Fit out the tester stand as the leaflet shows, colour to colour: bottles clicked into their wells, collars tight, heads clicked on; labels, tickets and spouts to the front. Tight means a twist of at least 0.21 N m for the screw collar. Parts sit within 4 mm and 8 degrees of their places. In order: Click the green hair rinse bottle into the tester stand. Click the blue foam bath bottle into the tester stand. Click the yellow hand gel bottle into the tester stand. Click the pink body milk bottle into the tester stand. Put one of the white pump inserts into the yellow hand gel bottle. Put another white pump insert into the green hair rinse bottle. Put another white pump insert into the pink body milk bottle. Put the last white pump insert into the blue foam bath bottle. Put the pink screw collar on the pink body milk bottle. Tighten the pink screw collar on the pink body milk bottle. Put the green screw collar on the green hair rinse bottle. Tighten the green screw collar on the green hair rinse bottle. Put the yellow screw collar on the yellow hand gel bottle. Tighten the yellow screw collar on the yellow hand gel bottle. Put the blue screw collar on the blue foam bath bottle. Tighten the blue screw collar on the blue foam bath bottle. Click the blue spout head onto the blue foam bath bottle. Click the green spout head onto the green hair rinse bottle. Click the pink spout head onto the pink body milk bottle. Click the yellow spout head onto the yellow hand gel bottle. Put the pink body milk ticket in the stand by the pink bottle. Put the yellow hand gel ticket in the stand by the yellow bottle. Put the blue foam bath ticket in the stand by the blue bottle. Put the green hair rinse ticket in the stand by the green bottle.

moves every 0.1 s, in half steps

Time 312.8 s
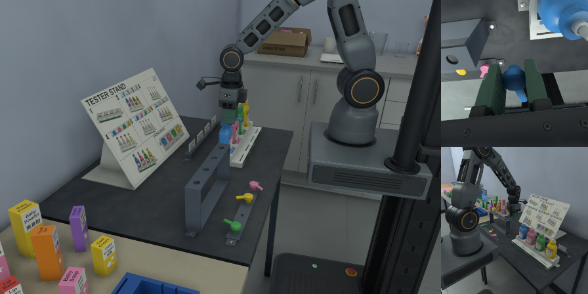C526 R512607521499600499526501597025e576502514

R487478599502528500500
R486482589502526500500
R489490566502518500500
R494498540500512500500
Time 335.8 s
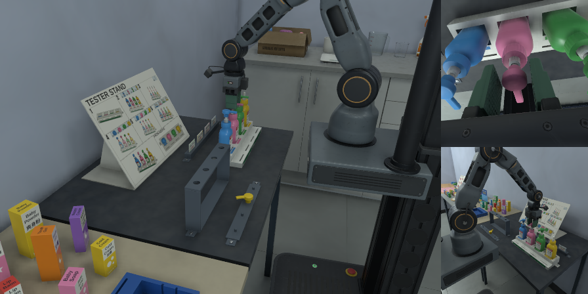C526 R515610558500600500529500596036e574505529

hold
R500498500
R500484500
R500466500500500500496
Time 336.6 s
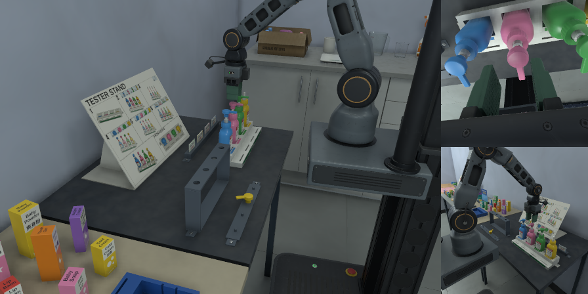C526 R517601555500600500528500596038e579502526

R523504435500488500500
R532510416500484500500
R535516404500482500500
R533524400500482500500
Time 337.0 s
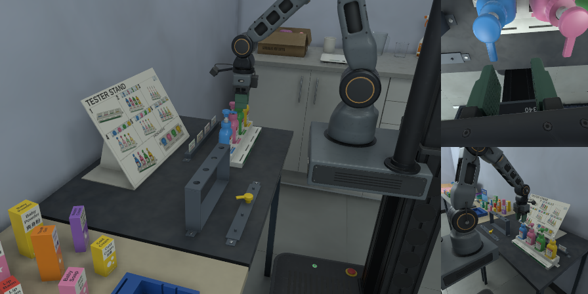C526 R523603538499600500517500598038e585500520

R527534399500482500500
R523542401498484500500
R517548403498484498500
R515554405498484498500
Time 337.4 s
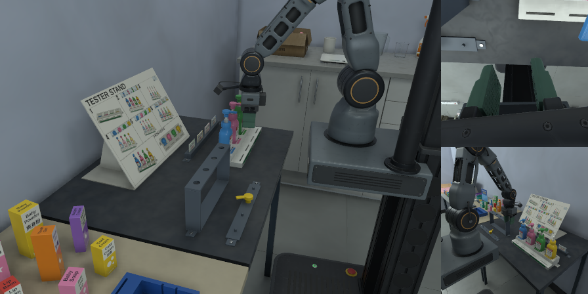C526 R527612517500600500505500600038e585499514

R511556406500482500500
R507558408500484500500
R503560408498484500500
R497560408498484500500
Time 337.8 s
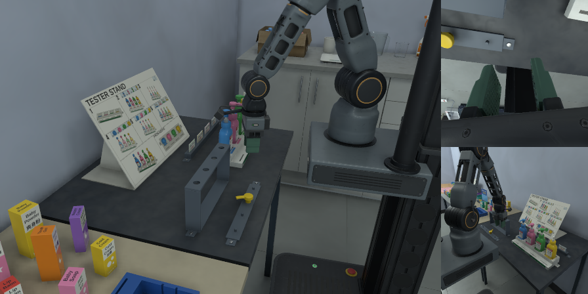C526 R528624498500600500494500600038e575503508

R495560408498484502500
R493560408498484502500
R491558409498486500500
R488556415498486500500
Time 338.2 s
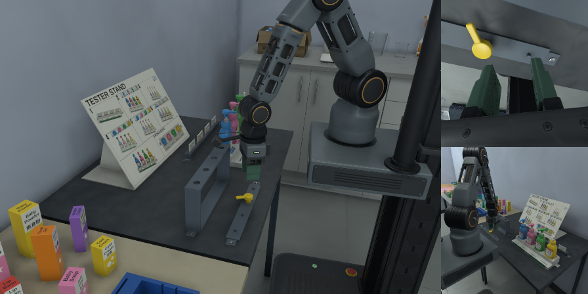C526 R527636479500600500483500599038e564510496

R489546431500488500500
R493532450500492500500
R495518472498496500500
hold
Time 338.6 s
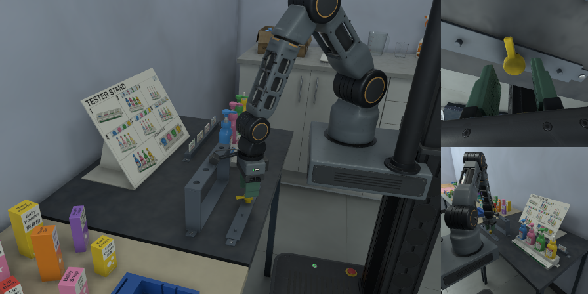C526 R525642470500600500478500598038e559517488

hold
hold
R500512500
R500524500
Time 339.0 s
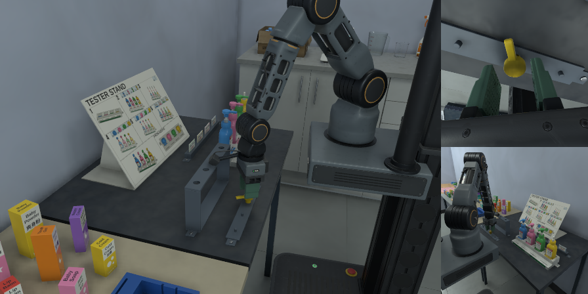C526 R525644470500600500478500598038e559517488

R500530500500498502500
R500528500500498502479
R500518500
hold
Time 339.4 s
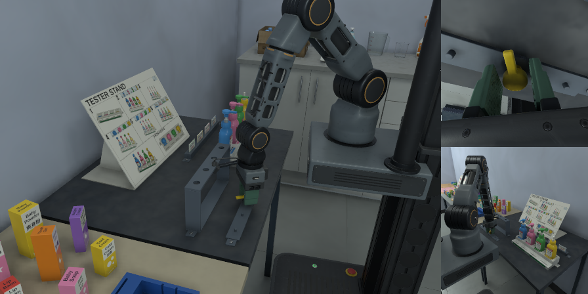C526 R525649470499600500477500597030e556521486

hold
hold
hold
R500498500
R500484502
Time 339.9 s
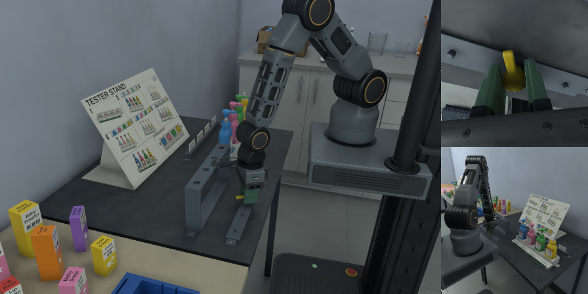C526 R525649470499600500477500597025e556521486

R500468504500504500500
R501460516500514500500
R500460532500526498500
R501454556500544498500
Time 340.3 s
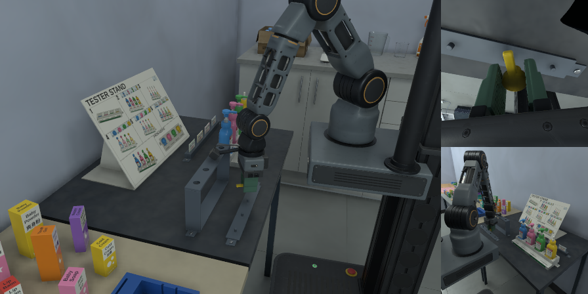C526 R525640475500600499490501600025e560515490

R502448574500560500500
R502442586502570500500
R502440590502574500500
R501438592502576498500
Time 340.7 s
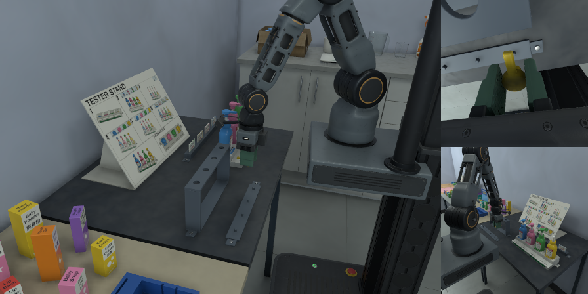C526 R526628493499600500540501592025e568507502

R501438592500576500500
R501438592500576500500
R502440590502576500500
R501442592502576498500
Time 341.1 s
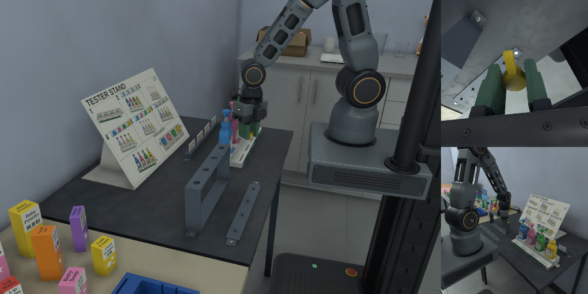C526 R526617509499600499578501563025e580501512

R499444592502574498500
R499448592500574500500
R500454590500576500500
R501464592502576498500
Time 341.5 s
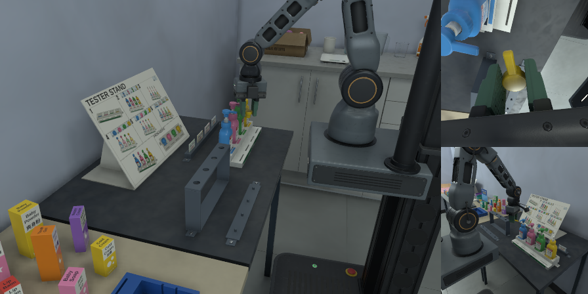C526 R527605530499600499600501507025e588498516

R499472592502576498500
R499480592502576500500
R499488592502576500500
R499494592502574500500
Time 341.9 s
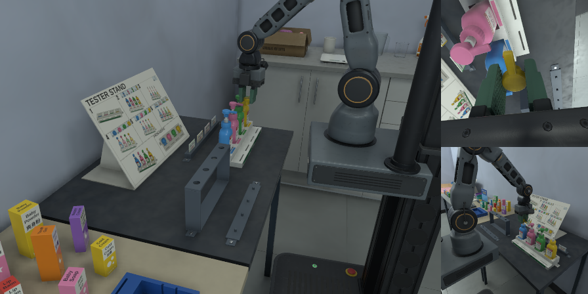C526 R527601547499600500592501460025e588499520

R499496594500574500500
R499498592500576500500
R501500592500576498500
R499504592502576498500
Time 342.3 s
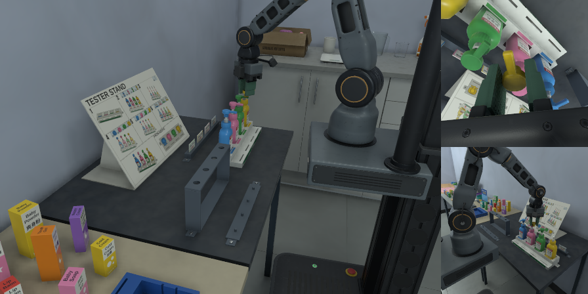C526 R528601569500600499552500415025e584501528

R499506594502574500500
R499508592502574500500
R499508592502574500500
R500510588502572500500
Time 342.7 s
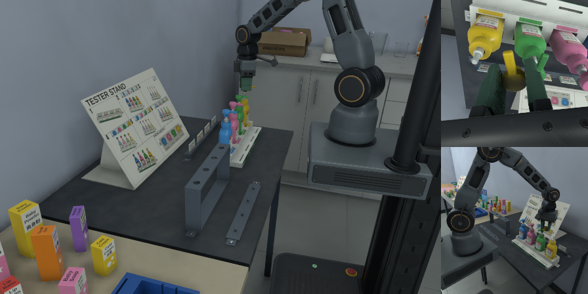C526 R528602588499600500501500400025e580505537

R500510578500564500500
R501510558500548500500
R500510536502530500500
R499508516502514500500
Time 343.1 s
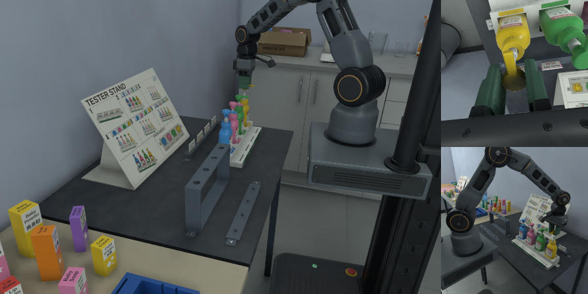C526 R528604598499600500471500404025e577509545

hold
hold
hold
R500508500500498500500
R502516500
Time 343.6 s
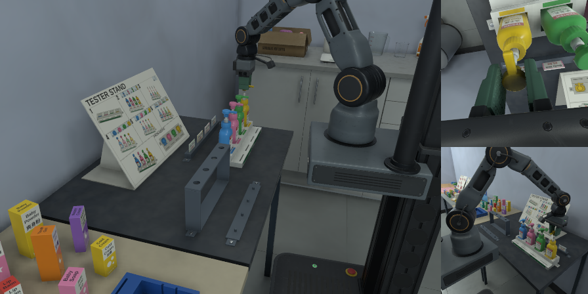C526 R528605598499600500471500404025e577510545

R502520500500498498500
R500520500
R500520500
R500524500
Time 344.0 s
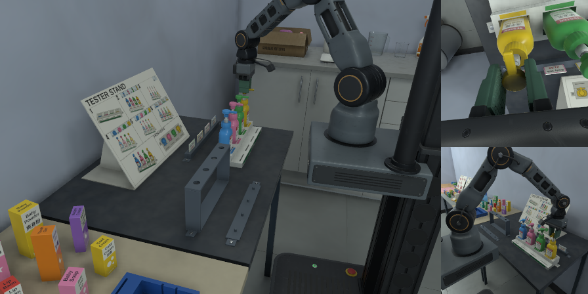C526 R528608598500600501471501404025e576511546

R500526500
R500526500
R500520500
R500518500
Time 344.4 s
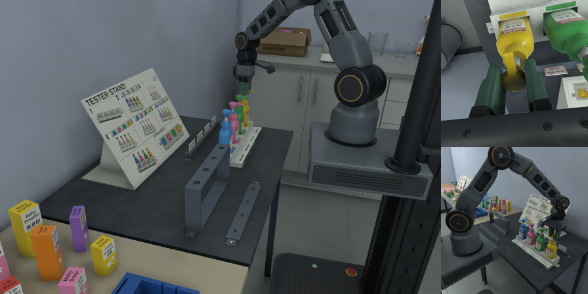C526 R528610598500600501471501404025e575511547

R500508500
R500498500
R500496500
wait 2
R500496500500500502517
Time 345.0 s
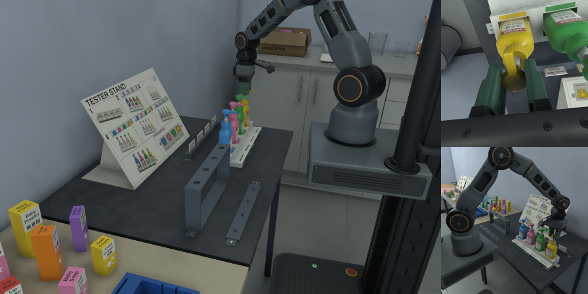C526 R528610598500600500471500404025e575511547

hold
hold
hold
hold
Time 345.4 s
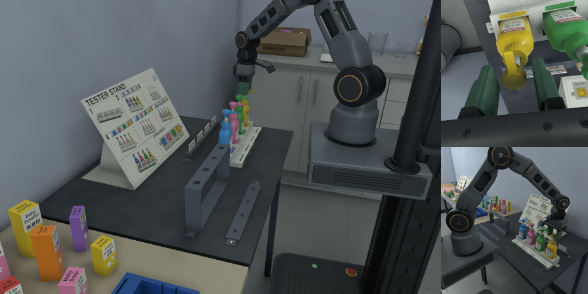C526 R528609598499600500471500404042e576511547

hold
R500490500
R500472500
R498454500500496500500
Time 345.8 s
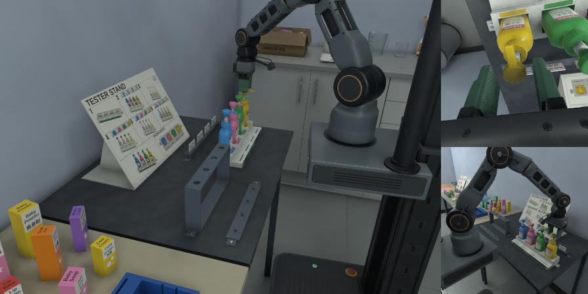C526 R528606599499600500471500404042e576510546

R496446498500490500500
R488452495500474500500
R480464493500456500500
R474480491502440500500
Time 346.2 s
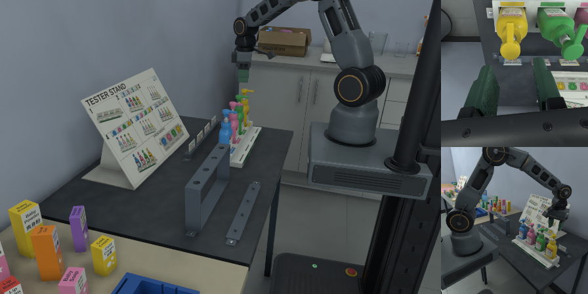C526 R525596597499600501495501400042e578508543

R470492491502430502500
R471498489502424502500
R469502488502422502500
R469504488504424502500
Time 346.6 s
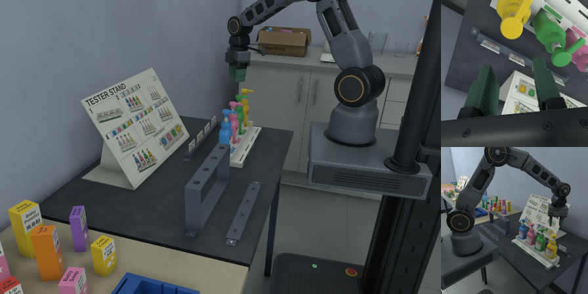C526 R519596595497600502547503412042e576509542

R468506490504424502500
R470508491504424500524
R471508489504424500500
R469512488504422500500
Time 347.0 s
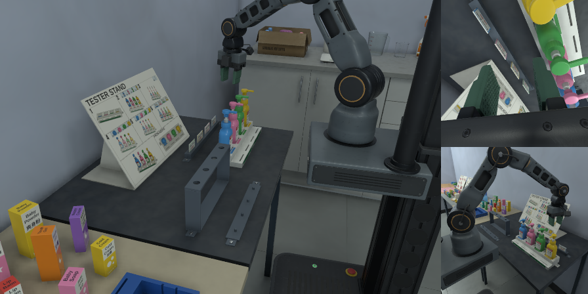C526 R513597593496600503586505450042e573510542

R469516488504422500500
R469520488504424500500
R469522488504424502500
R469526488506424500500
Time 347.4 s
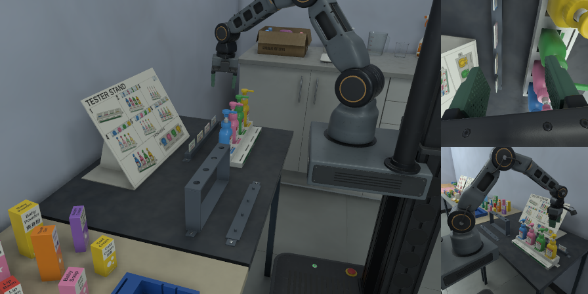C526 R506602591494600503600506503066e569513542

R470532491506424500500
R469538488506424500500
R469540488506424500500
R469548488508424500500
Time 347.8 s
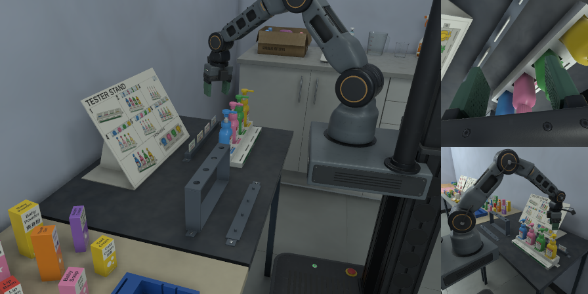C526 R499610588492600504583504555066e564517544

R471560489508426500500
R474574491506434498500
R478588493506446498500
R486588495504462500500
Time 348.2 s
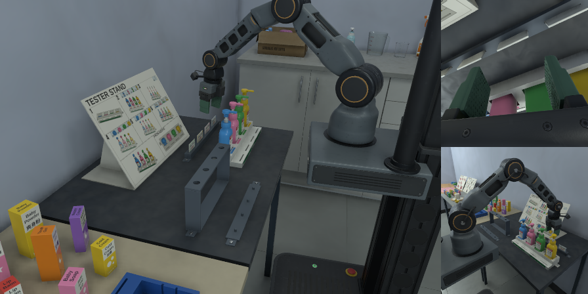C526 R494626586491599505551500586066e556524546

R494570498
R498542500500496502500
hold
R500504500500500500500
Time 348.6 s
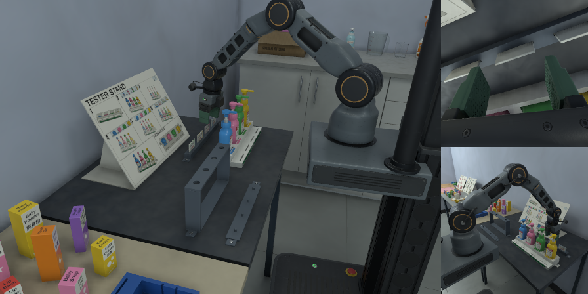C526 R494634586490599505547500588066e553530548

R502498500
hold
hold
R500516500
R500534500
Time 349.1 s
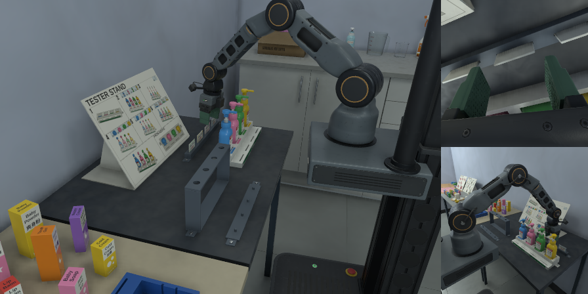C526 R494635586490599505547500588066e553530548

R500544500
R500538500500498500500
R500524500
hold
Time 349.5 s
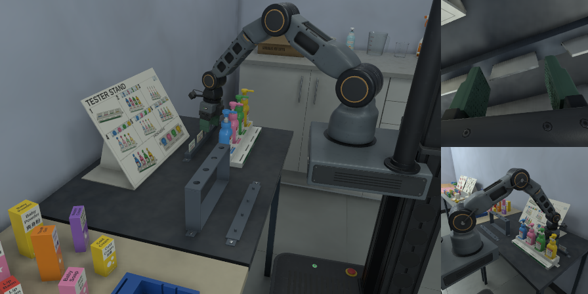C526 R494642586491599505546500589066e550535550

hold
R500498500500500500477
R500500500
hold
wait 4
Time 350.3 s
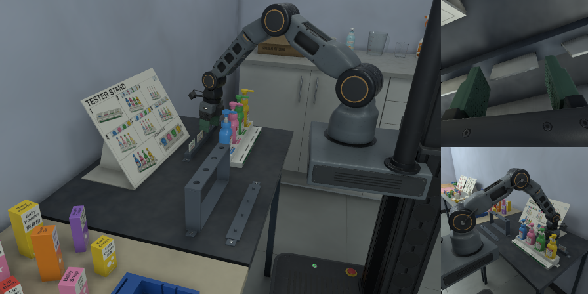C526 R494642586491599505546500589064e550535550

hold
hold
hold
R500496500
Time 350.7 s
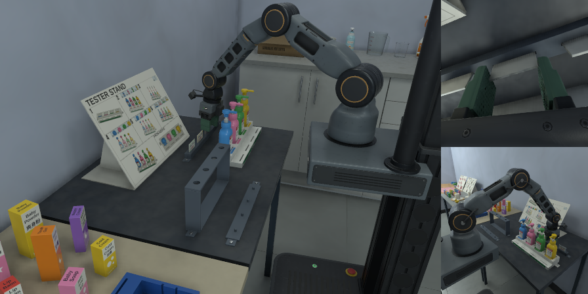C526 R494642586491599505546500589052e550535550

R500480500
R500458500
R500426500
R502404498
